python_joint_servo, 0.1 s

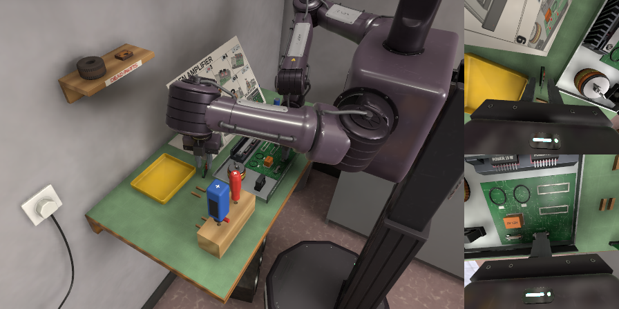R joints 95 19 -115 126 -68 -10 15, 289 -52 32, 0 0 -100, -1 -100 0, 0. L joints 101 26 -122 93 -63 9 -96, 499 130 44, 0 0 -100, -95 -31 0, 24. Torso joints 771. Base. Camera 33 731 804, 37 -62 -69, -86 -51 -1
right.servo_j([1.661, 0.330, -2.016, 2.197, -1.183, -0.169, 0.254])
right.gripper.move(0.000)
left.servo_j([1.770, 0.453, -2.125, 1.618, -1.095, 0.157, -1.677])
left.gripper.move(0.024)
torso.move(0.771)
base.move(0.000, 0.000, 0.000)

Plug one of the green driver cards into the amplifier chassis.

left.gripper.move(0.001)
